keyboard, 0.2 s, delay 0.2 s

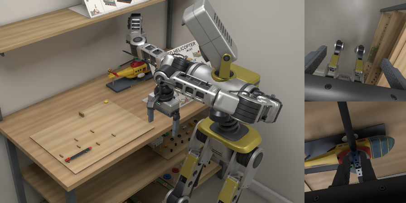R -73 1038 2142, 0 100 2, 75 -2 66, 21. L 54 879 1215, 0 100 0, -71 0 70, 110. Base. Camera 1200, 1 54 84, 100 -2 0

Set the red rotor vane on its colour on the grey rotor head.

R> a8 r9 s21 e2
